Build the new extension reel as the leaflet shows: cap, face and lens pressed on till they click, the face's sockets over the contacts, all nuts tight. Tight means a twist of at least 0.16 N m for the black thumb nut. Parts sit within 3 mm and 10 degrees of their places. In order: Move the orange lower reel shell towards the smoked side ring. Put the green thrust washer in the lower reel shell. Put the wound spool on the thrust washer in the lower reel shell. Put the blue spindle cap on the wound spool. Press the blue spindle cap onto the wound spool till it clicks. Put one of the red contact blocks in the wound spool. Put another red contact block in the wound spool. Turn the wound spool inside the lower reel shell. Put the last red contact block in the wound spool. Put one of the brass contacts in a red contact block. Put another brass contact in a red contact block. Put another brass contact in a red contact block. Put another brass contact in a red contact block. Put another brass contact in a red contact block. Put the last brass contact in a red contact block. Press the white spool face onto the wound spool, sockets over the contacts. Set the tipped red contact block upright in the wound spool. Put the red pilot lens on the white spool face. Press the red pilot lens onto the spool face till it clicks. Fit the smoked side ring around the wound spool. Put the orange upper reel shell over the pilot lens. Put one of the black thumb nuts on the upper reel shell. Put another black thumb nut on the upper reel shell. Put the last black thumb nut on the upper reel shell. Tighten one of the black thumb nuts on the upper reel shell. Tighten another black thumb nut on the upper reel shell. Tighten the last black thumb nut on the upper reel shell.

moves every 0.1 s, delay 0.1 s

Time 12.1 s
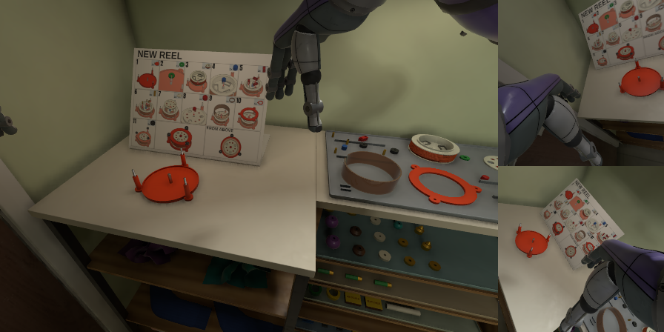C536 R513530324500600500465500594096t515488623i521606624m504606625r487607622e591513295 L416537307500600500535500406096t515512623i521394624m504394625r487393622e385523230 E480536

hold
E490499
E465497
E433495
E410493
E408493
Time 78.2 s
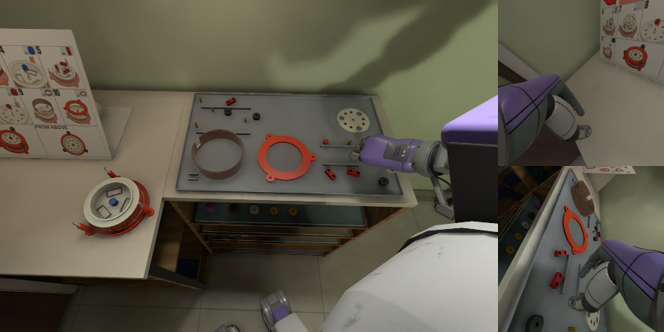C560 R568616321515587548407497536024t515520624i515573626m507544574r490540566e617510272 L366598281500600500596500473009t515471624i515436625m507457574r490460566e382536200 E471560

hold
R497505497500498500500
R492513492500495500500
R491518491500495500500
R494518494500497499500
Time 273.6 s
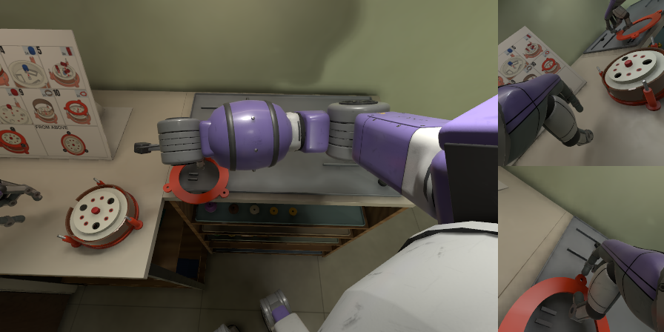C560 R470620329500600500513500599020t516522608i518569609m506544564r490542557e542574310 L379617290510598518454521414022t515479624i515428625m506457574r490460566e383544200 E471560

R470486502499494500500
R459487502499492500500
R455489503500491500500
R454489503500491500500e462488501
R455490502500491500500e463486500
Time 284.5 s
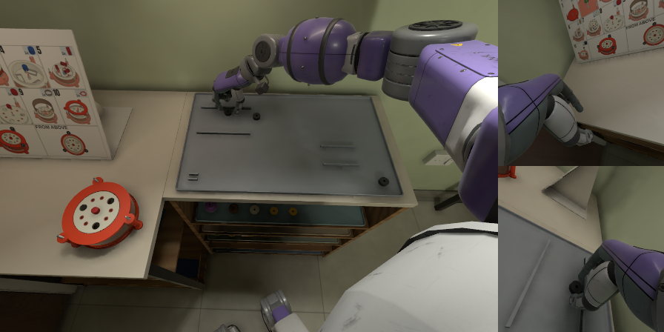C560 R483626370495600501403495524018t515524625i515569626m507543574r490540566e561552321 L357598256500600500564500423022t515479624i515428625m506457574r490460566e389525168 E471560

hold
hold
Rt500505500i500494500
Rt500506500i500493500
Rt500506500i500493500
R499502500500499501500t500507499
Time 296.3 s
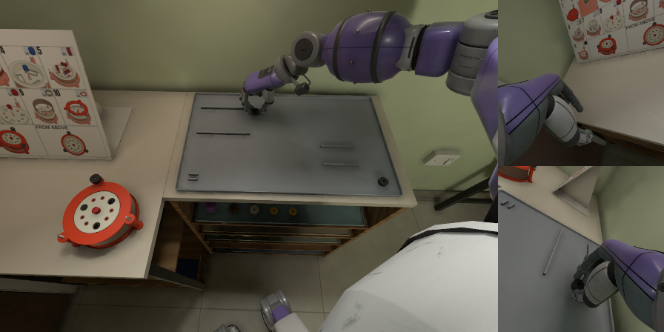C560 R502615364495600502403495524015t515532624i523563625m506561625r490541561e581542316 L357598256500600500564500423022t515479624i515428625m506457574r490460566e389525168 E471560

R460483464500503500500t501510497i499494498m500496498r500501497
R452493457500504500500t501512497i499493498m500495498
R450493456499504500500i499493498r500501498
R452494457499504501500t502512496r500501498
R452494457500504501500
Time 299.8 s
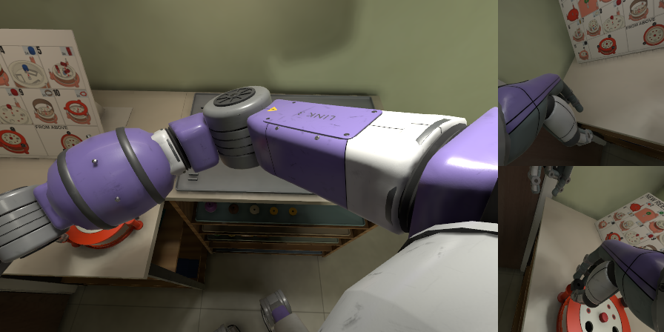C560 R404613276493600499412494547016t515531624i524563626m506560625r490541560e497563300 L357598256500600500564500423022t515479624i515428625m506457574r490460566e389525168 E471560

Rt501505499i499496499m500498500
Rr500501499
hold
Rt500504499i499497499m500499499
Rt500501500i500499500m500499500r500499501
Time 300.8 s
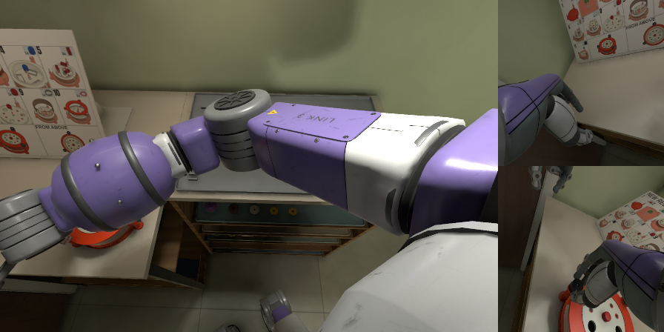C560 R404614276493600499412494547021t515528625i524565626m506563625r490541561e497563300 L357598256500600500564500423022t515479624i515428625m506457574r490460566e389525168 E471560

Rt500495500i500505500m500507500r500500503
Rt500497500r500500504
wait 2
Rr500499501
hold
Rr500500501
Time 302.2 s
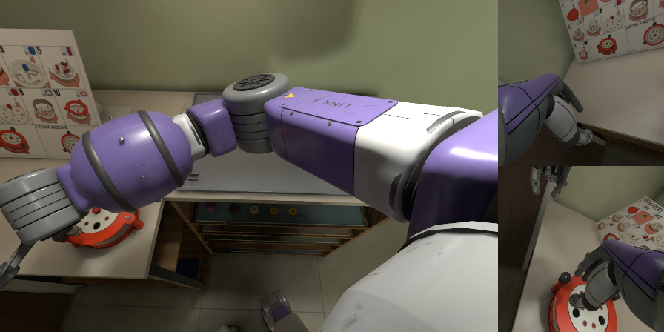C560 R416608281492600499408493538032t515524625i524570626m506570625r490540566e511559312 L357598256500600500564500423022t515479624i515428625m506457574r490460566e389525168 E471560

R559500525500485499500e564488530
R559499525500485499500e566483524
R559499525500485499500e567479518
R560500526500485499500e567475513
R559500525500485499500e566473508
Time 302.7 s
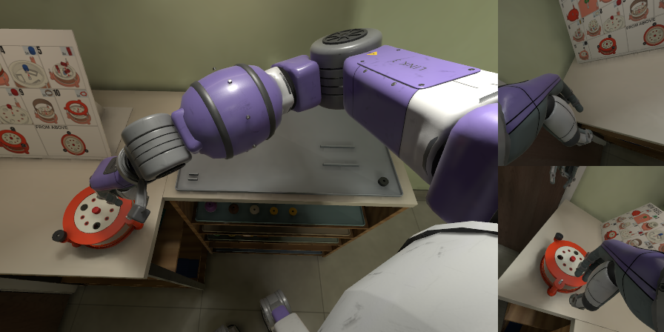C560 R445607294493600498401493514032t515524625i524570626m506570625r490540566e545551323 L357598256500600500564500423022t515479624i515428625m506457574r490460566e389526168 E471560

R558499525500485500500e562470502
R559499525500485500500e560467496
R560500523500486499500
R560501520500487499500
R562502516500487499500
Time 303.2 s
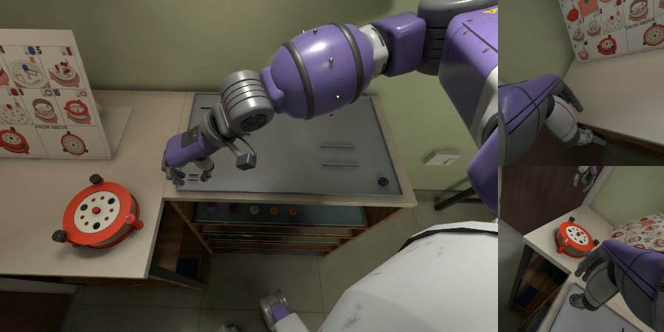C560 R475607306494600498401494489032t515524625i524570626m506570625r490540566e574536321 L357598256500600500564500423022t515479624i515428625m506457574r490460566e389525168 E471560

R563503511500487500500
R564504507500487500500
R562505505500488500500 L500500500
R563505505499488499500
R563504505499488499500
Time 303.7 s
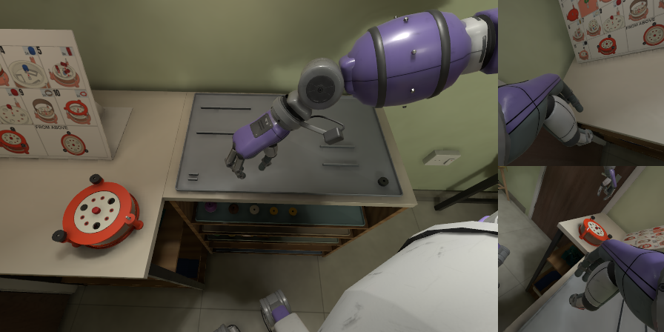C560 R506608310494600498406494468032t515524625i524570626m506570625r490540566e598531305 L357598256500600500564500423022t515479624i515428625m506457574r490460566e389525168 E471560

R564504506500488500500
R564505505500488500500
R563505505500488499500
R562505505500488499500
R563505506500488499500
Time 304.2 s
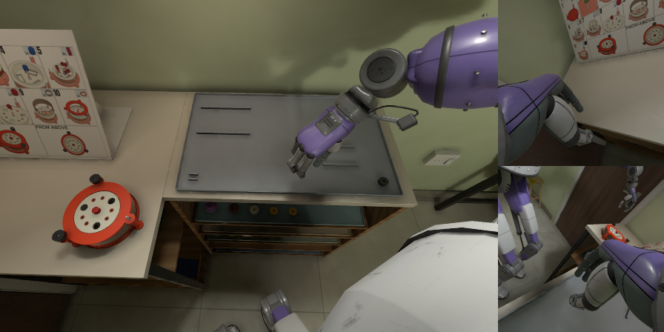C560 R538610313495600497414494449032t515524625i524570626m506570625r490540566e610527290 L357598256500600500564500423022t515479624i515428625m506457574r490460566e389525168 E471560

R564505506500488499500e510497481 Le501500500
R564504505500488500500
R563505505500488500500
R555509504500489499500
R544512504500491499500
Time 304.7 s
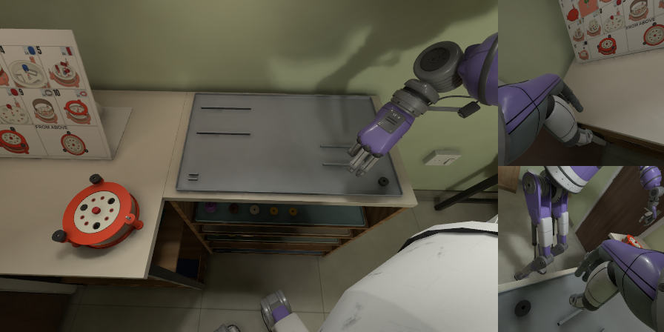C560 R570613316495600496426494433032t515524625i524570626m506570625r490540566e614525283 L357598256500600500564500423022t515479624i515428625m506457574r490460566e389525168 E471560

R527510502
R510504501500498499500
hold
R500500500
R501502499
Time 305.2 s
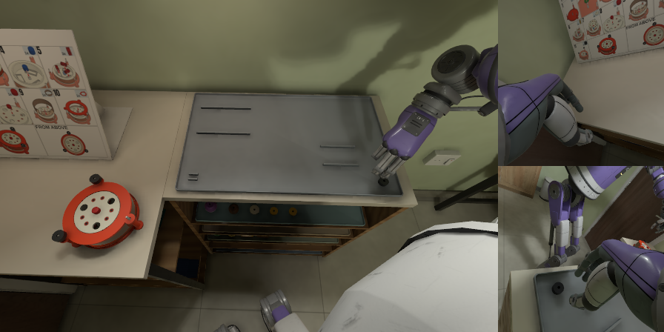C560 R579616316496600496431494428032t515524625i524570626m506570625r490540566e613525284 L357598256500600500564500423022t515479624i515428625m506457574r490460566e389525168 E471560

R506509494500500499500
R511517489
R511519490
R506517494
R502515498
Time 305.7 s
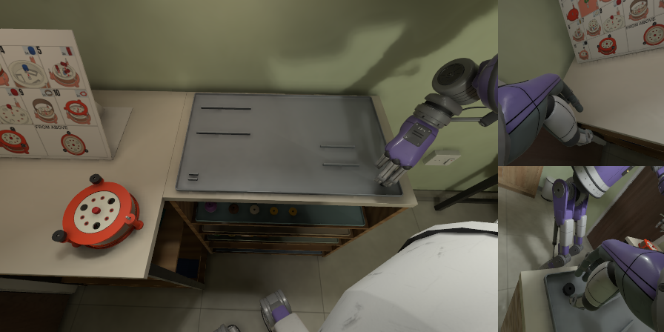C560 R583622313496600496431495428032t515524625i524570626m506570625r490540566e613526285 L357598256500600500564500423022t515479624i515428625m506457574r490460566e389525168 E471560

R501514499
R500508500
hold
R500501500
hold
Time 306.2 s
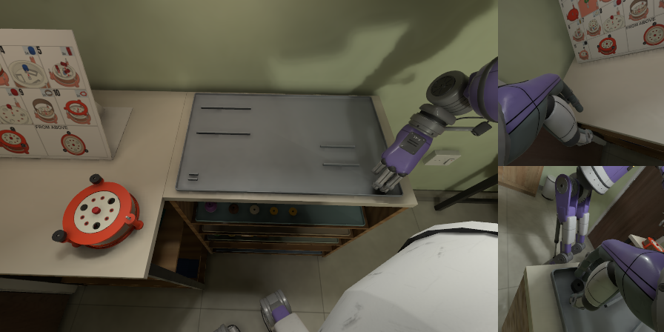C560 R583626313497600496431495428031t515524625i524570626m506570625r490540566e612527287 L357598256500600500564500423022t515479624i515428625m506457574r490460566e389525168 E471560

Rt500503500i500496500m500497500
Rt500506500i500493500m500495500
Ri500493500
Rt500507500i500495500m500495500
Rt500504499i500498499m500499500
Rt500510498i499496499m500497499r500500499
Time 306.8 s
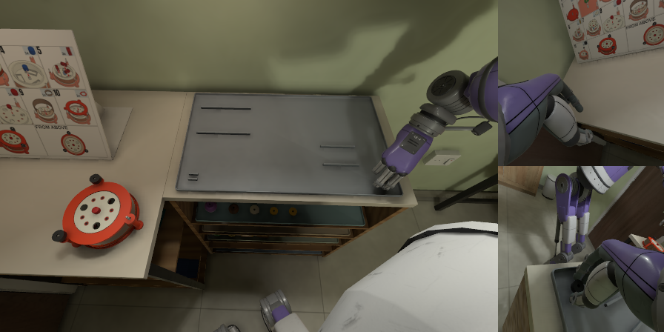C560 R583626313497600497431495428022t515526625i524562626m506564625r490540566e612527287 L357598256500600500564500423022t515479624i515428625m506457574r490460566e389525168 E471560

R499500499t501515496i499494498m500495498r500500497
R500494499t501517496i499492498m500493498
R499486500t502513496i499491497r500500497
R495471501i498490497r500500497
R487460501i498491497r500500497e510495480
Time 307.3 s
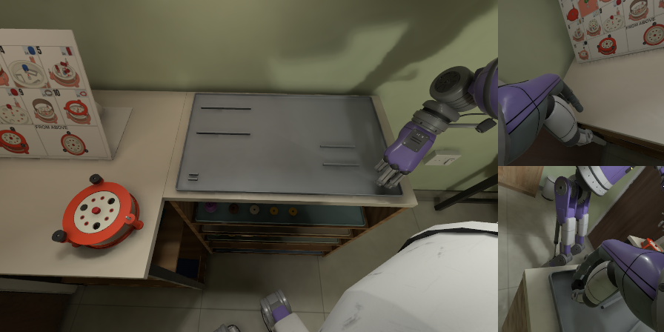C560 R582620313496600496431495428015t515531624i524561625m506562625r490541562e614525284 L357598256500600500564500423022t515479624i515428625m506457574r490460566e389525168 E471560

R469468502500504500500t502512497r500500497
R452484502500507500500i499492498m500496498r500501497
R441495503499508500500
R437497504500508500500r500501498
R437497503500508501500t501510497i498494498m500497499r500501498
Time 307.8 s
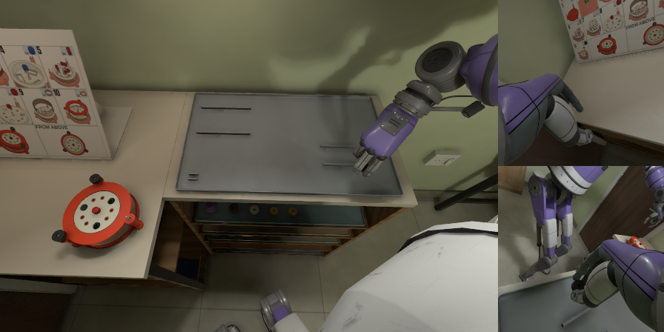C560 R559611314497600497424496435015t515531624i524560626m506561624r490542558e613525285 L357598256500600500564500423022t515479624i515428625m506457574r490460566e389525168 E471560

R439497502500508501500t501508498i498495498m500498499
R437497503500508501500t501507498i499496498r500501499
R438497504500508501500t502507498m500499499
R438497503500508501500t502508498i499494498m500498499
R438497503500508501500t502512497i499492498m500496499e473505532
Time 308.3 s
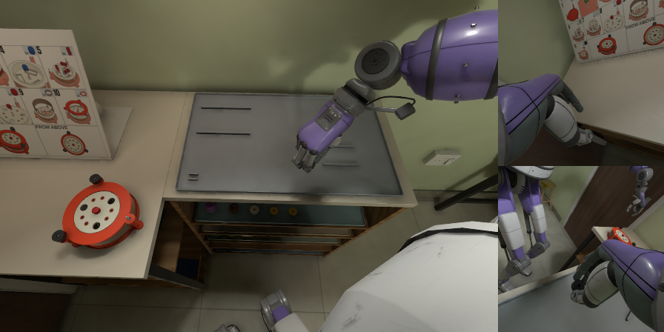C560 R527610315496600497416495446016t515531624i524561625m506562624r490543556e603529299 L357598256500600500564500423022t515479624i515428625m506457574r490460566e389525168 E471560

R438497503501508500500t502513496m500495498
R437496504501508500500t502514496i498491497
R437497503500508501500
R439497504500508501500t502513496
R438498503501508501500e453501528
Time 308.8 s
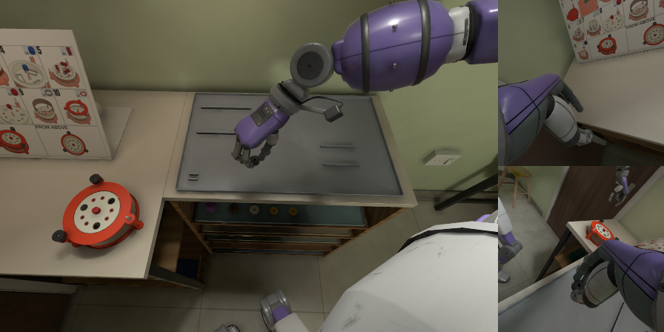C560 R496608317496600497409495458015t515531624i524561625m506561624r490543556e584532316 L357598256500600500564500423022t515479624i515428625m506457574r490460566e389525168 E471560

R437497504501508500500e449498526
R437497504501508500500e446497523
R438498503501508501500e446498518
R439498499501509501500e445496514
R441498492501510500500
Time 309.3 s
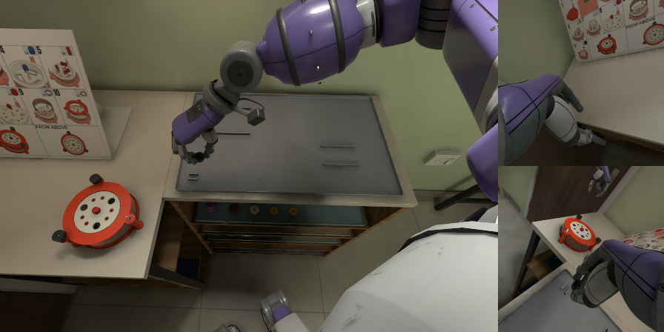C560 R464607318495600498404495472015t515531624i524560625m506561624r490543556e557531326 L357598256500600500564500423022t515479624i515428625m506457574r490460566e389525168 E471560

R449499476501510500500
R459501461501509500500
R466502451501509501500
R468502448500510501500
R470503448500511501500
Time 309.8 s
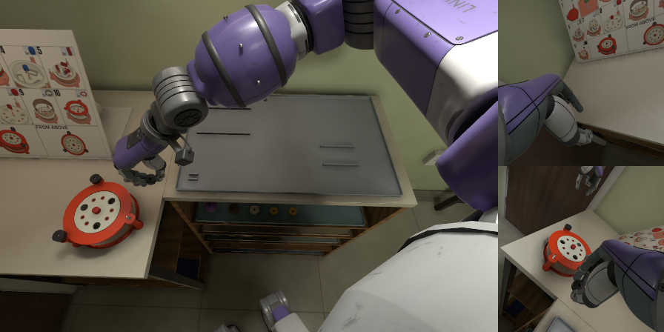C560 R443607298496600499401496488015t515531624i524560625m506561624r490543556e535536327 L357598256500600500564500423022t515479624i515428625m506457574r490460566e389525168 E471560

R472503453500510501500
R483502471500506501500
R494501488
R500500499
R501500500500500500500t501509497i499493498m499497499
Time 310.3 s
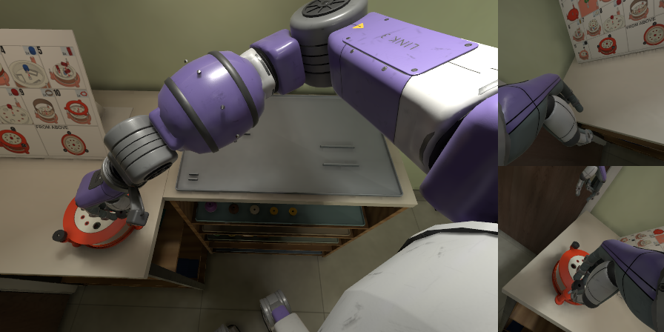C560 R435608285495600500400495497015t515531624i524560625m506561624r490543556e526545323 L357598256500600500564500423022t515479624i515428625m506457574r490460566e389525168 E471560

R500500501
R500501500t502510498
R500504500499500500500
R501507500498500500500
R501508500
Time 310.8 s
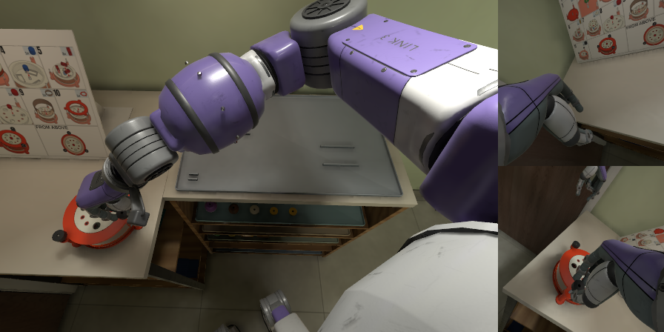C560 R435609285495600498400495497016t515530625i524560625m505561624r490543556e526546323 L357598256500600500564500423022t515479624i515428625m506457574r490460566e389525168 E471560

R500507500t501509498i499494498m500498500
R499505500
R499503500t501508498
Rt502507498i499496499m500499499
R499502500t502506499r500500501
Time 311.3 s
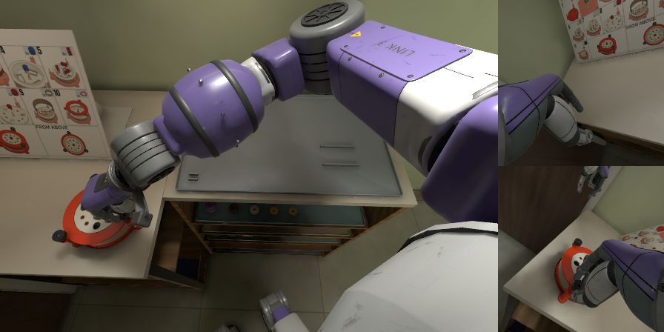C560 R435612285495600498400495497016t515530625i524561625m505562625r490543556e526547323 L357598256500600500564500423022t515479624i515428625m506457574r490460566e389525168 E471560

R500506500t501505499m501499500r500499502
R500509500
R500507500m500499500
R500503500r500500501
Rt501504499i500496499
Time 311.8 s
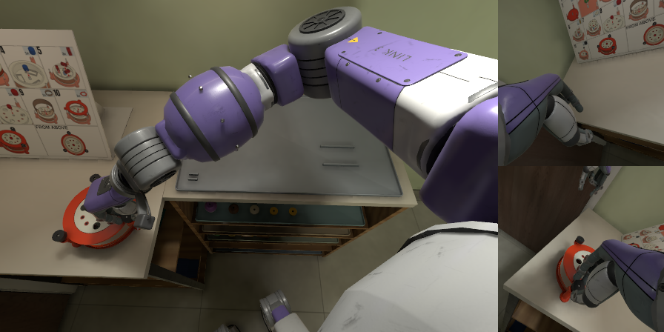C560 R435614285495600498400495497017t515530625i524561626m506562625r490542559e526549322 L357598256500600500564500423022t515479624i515428625m506457574r490460566e389525168 E471560

Rr500500501
Ri500497499
Rt500501500i499499500m500499500
Rt500499500i499501500m500501500r500500499
Ri499501500m500502500
Rt500498500i500502500m500502500
Rt500497500i500502500m500503500
Rt500495500i500507500m500506500r500500501
Rr500499504
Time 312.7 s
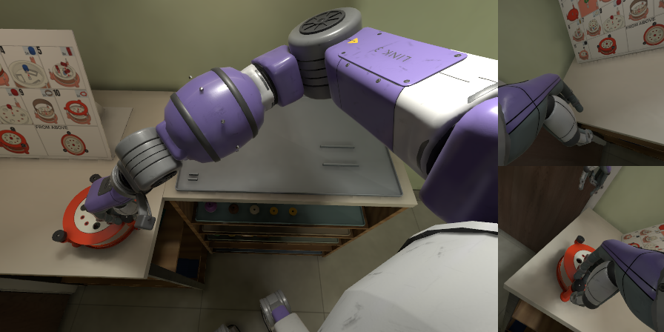C560 R435615285495600498400495497025t515526625i524565626m506566625r490542558e526549322 L357598256500600500564500423022t515479624i515428625m506457574r490460566e389525168 E471560

Rr500499505
Rr500499505
Rr500499504
hold
hold
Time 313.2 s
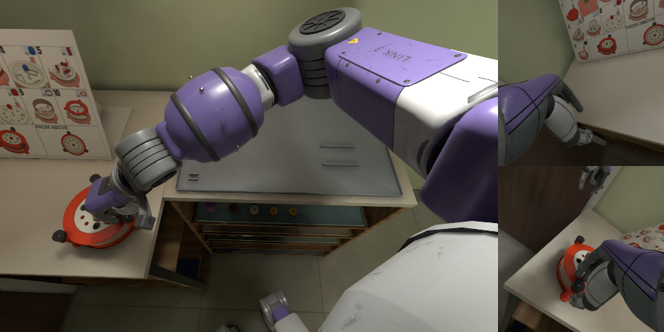C560 R435615285495600498400495497031t515524625i524570626m506570625r490540566e526549322 L357598256500600500564500423022t515479624i515428625m506457574r490460566e389525168 E471560

Lt500501500i500498501m500499501
Lt500508501i501490502m500499511
Lt500519501i501479501m499489532
Lt500527499i504474499m498461546
Lt501525498i506479498m499441536
Li507488498m501456516
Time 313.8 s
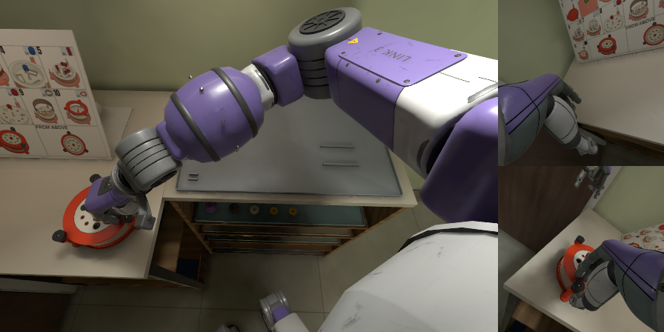C560 R435615285495600498400495497031t515524625i524570626m506570625r490540566e526549322 L357598256500600500564500423082t515506624i520398625m504420624r490460566e389525168 E471560

Li504496499m502474502
hold
hold
R500500500500498500500 Lt499498501m500499500
R500500501500489499500e494483504 Lt499489501i500506501m500506499
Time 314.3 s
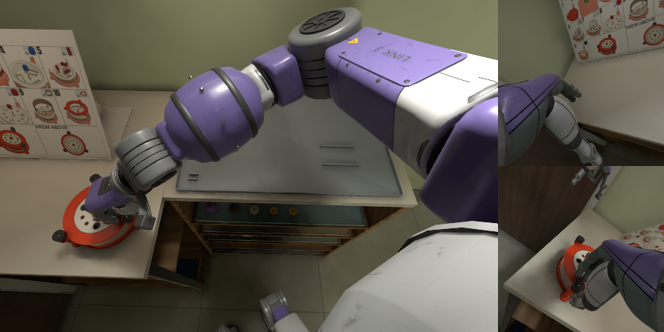C560 R435615285495600498400495496031t515524625i524570626m506570625r490540566e526549322 L357598256500600500564500423096t515512623i524394624m506394626r490460566e389525168 E471560

R500499501501479498500 Lt500484501i500511501m500511499
R499498501502473498500 Lt500488501i500512501m500512500
R499498500501472498500 Lt500493501i500511500m500513501
R499499502501473499500 Li500511500m500513501
R499499502501474500500 L502500501501500501500t500498498i500510500m500512500
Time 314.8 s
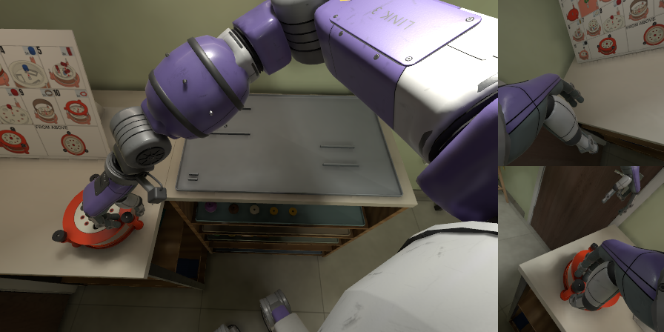C560 R435614285499600499411498455031t515524625i524570626m506570625r490540566e518532323 L357598256500600500564500423068t515496625i523413626m506413626r490460566e389525168 E471560

R499499501500473500500 L517500513503505508500t500494499i500511500m500512500
R500500499499471500500 L535501527507510515500t500491500i500511500m500513500
R500500500499471500500 L547502537510514520500t500490500i500511500m500506500
R500500499500471500500 L550503539511515521500t500489500i500506500m500505500
R500499499500471500500e483510491 L550505539512516521500t500490500i500504500
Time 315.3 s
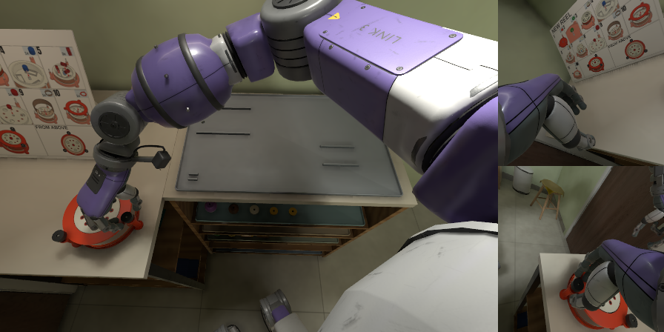C560 R435614286499600498442498418031t515524625i524570626m506570625r490540566e515542321 L373599269477596513547523415041t515484625i523429626m506428626r490460566e387528173 E471560

R500500500500472500500 L548507539514515520500t500497499i500504499m500504499e490521535
R499500501500472500500 L548511538516515519500t501484496i499510497m500510496r500500498e491525540
R499500500500472500500 L547513538517515518500t500497500i500499500m501500500r500500501
R499500500500472500500 L545516535517515516500t501490499i500502500m500503500r500500499
R499500500501473500500 L539515531516514515500t500505502i501495502m500495502r500500501
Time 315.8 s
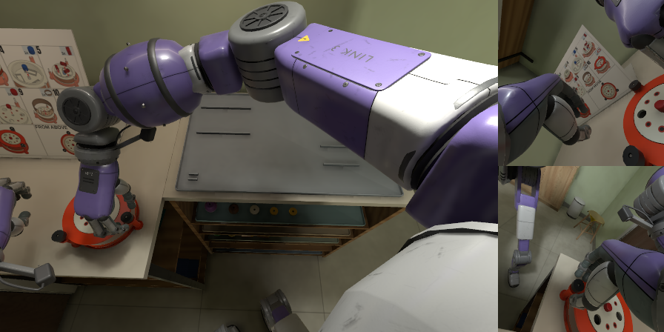C560 R435613285500600497489497401031t515524625i524570626m506570625r490540566e504545314 L396603290456577546512556418024t515472624i523433625m506433625r490460566e384543192 E471560

R500501500501473500500 L527519521511510510500t500504501i501497501
R500500500501472500500e475507478 L515523512
R499500500500472500500 L504519504
R499501500500472500500 L501512501
R500502500501472500500 L500508499
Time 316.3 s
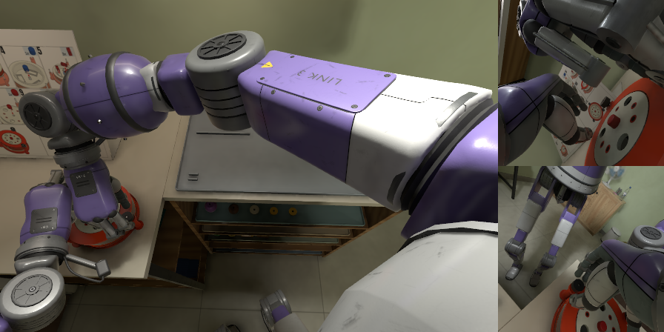C560 R435614286500600497537497407031t515524625i524570626m506570625r490540566e491547304 L404612296454568557499564423030t515476624i524430626m506431626r490460566e386553201 E471560

R500502500501473500500 L499506500
R499501500501483500500 L499505500
Lt501505501
R500500501501499500500 Lt502507501
Lt502508502
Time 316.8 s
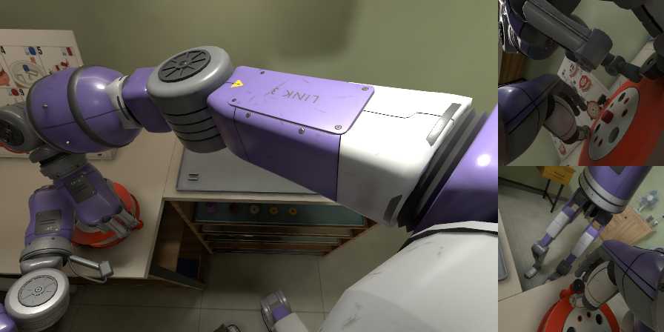C560 R435614286501600498559498420031t515524625i524570626m506570625r490540566e485547297 L404614296454568557499564423026t513471623i524430626m506431626r490460566e387554201 E471560

Lt503509502
Rt500504500i500496500m500498500 Lt503510502
Rt500506500i500493500m500495500 Lt504511502
Rt500506499 Lt504512502
Rt500505499i500495499m500495500
Rt500501500m501500500 Lt504513502
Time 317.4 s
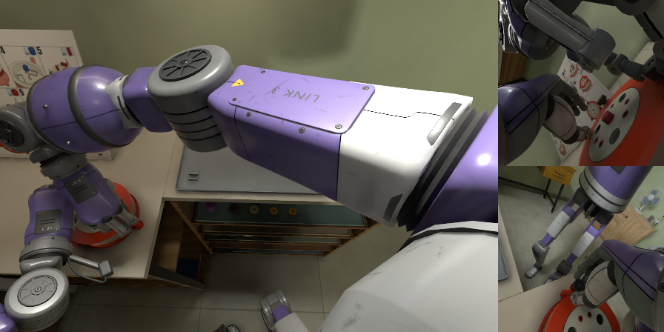C560 R435615286501600499559498420019t515530624i524563626m506565625r490540566e485547298 L404613297454567557499564424027t514472624i524430626m506431626r490460566e387554201 E471560

Rt500504499i500496499m500498499r500500499
Rt501509497i499495498m500496498r500500497 Lt505514502
Rt501506498i499496499m500497499 Lt505515501
R499500500500502500500t501506499i499496499r500500497
R499500500500519500500t500506499m500497499r500500497 Lt505516501
R499500500500539500500t500507499i499494499m500496499 Lt505516502
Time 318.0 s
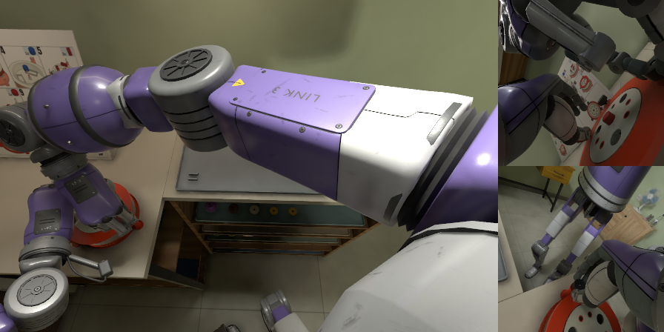C560 R435615286501600499552499414016t515532624i524562625m506564625r490540561e487547300 L404613297454567558499565424029t514474623i524430626m506431626r490460566e387554201 E471560

R499500501500552500500t500508498m500495499r500500497
R499501500499555500500t501509497i499493498m500494498e551507538 Lt506516502
R499501500499556500500t501510496i499492497r500501497 Le499500503
R499500501500556500500 Lt506516502
R499500501500551501500t501511497
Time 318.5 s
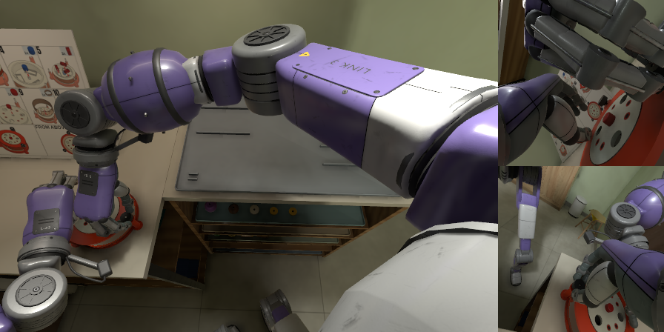C560 R435614285501600499462500407015t515532623i524560625m507563625r490541557e511549317 L403612297453567558499565424030t514475624i524430626m506431626r490460566e386553202 E471560

R499500501500548501500r500501499 Lt507517502
R499500500500544501500
R500500500500540501500 Lt507517501
R500500499499538501500i498494498m499495498r499501499e515502503
R500501499499538500500
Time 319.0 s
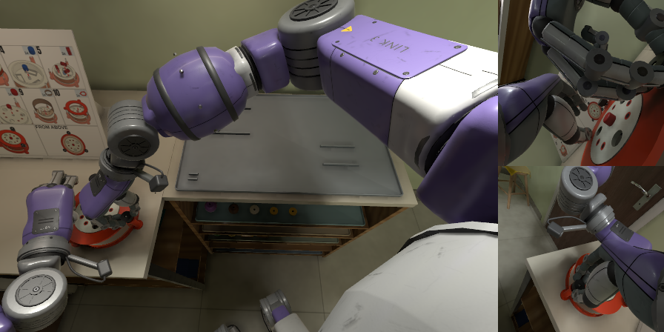C560 R435614285499600500409499459015t514532624i524560625m506563625r490542556e523546323 L403612297453567558499565424030t515475624i524430626m506431626r490460566e386553202 E471560

R499501500500543500500
R499501500500548500500 Lt507517501
R499500500500551501500t503512496
R499500500501554500500e482536475
R498500501501556500500
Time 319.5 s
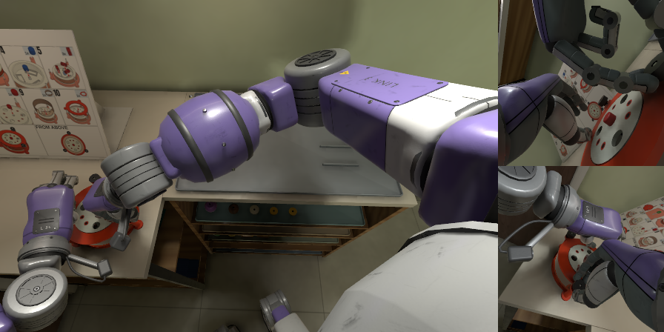C560 R435615285498600500408499539014t514533623i524560625m506563625r489543555e523563315 L403612297453567558499565424030t515476624i524430626m506431626r490460566e386553202 E471560

R498500500501557499500e464528467 Lt507518502
R499500500501557499500
R499500500501553499500
R499500500501545499500e466508469
R499500499501538499500e463482489 Lt507518501
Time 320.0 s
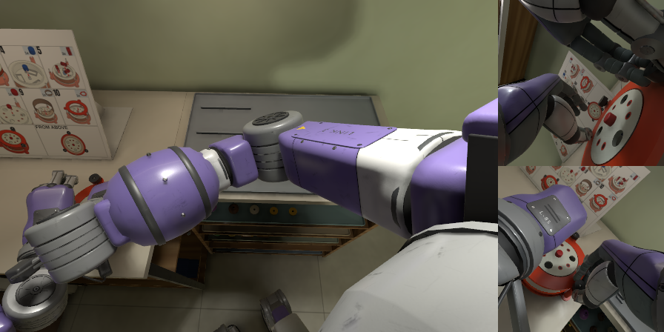C560 R435614285498600501476499597014t514532623i523560625m506563625r489543555e507574298 L403612297453567558499565424030t515476625i524430626m506431626r490460566e386553202 E471560

R499500499500533498500e459457505
R500500500500539498500e455446503
R500500501500547498500e456450492 Lt507518501
R500499501500538498500e469468488
R500499500500519498500t504511497
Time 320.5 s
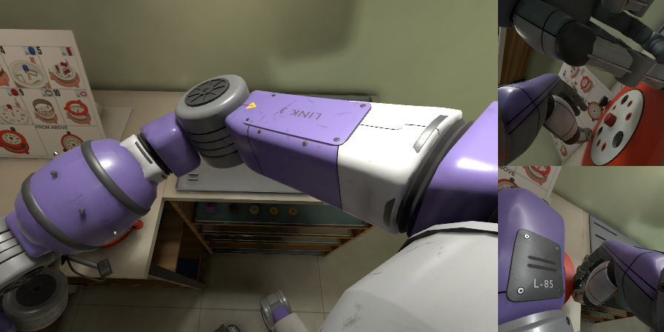C560 R434615285500600502542498591014t514533623i524560625m506564625r489543555e487554296 L404612297453567558499565424030t515476624i524430626m506431626r490460566e386553202 E471560

hold
Rt503507499i499496499m500496499 Lt507519501
Rt502506499m500497499
R500500500500505500500t501503499i500498499m500499499e498497499
R500500500500510500500t500500499i500499500m500500499e495495497
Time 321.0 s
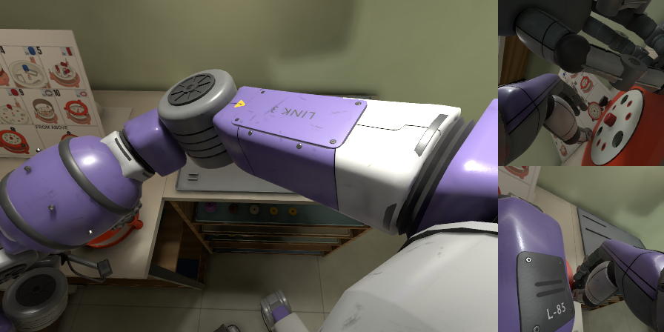C560 R434615285501600502548498588016t515532624i524561625m506564625r489543555e486553295 L404612297453567558499565424030t515476624i524430626m506431626r490460566e386553202 E471560

R500499501499494500500t500499500i500501500m500501500e503500504 Lt507519500
R500499501499468500500t500499500i500502500m500502500e518510515
R501499500500450500500t500498500i500502500m500502500e531517523
R501500500500445500500t500497500i500503500m500503500e538520525
R500500500500444500500m500501500e540509529 Lt507517501
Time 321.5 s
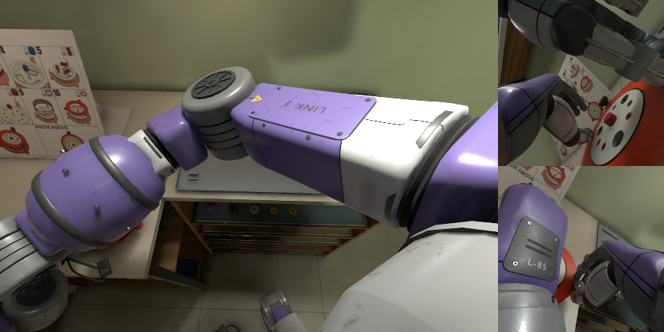C560 R435614285500600501495499600022t515529624i524564625m506567625r489543555e496557303 L403612297453567558499565424031t515477623i524430626m506431626r490460566e386553202 E471560

R500500501500444500500i500502500r500500501
R500500501500444501500t500499500i500503500m500501500r500499505e536477535
R501500501499445500500t500498500
R501500501499444500500m500501501r501499505e535470528 Lt506516502
R500500501499444500500i500501500r501499505
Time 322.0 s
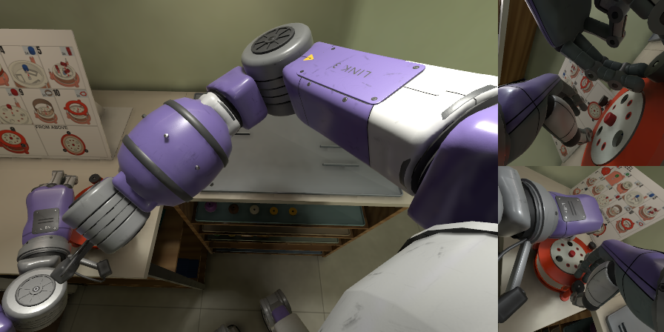C560 R435614285499600501414499552027t515526624i524568625m506568625r490542561e514548318 L403612297453567558499565424031t516476623i524430626m506431626r490460566e386553202 E471560

R500501501499443500500r500499505e519460518
R500503500498445500500t500499501
R499501503498460501500 Lt506516502
R498499503498483501500r500500501
R499499502 Lt506515502
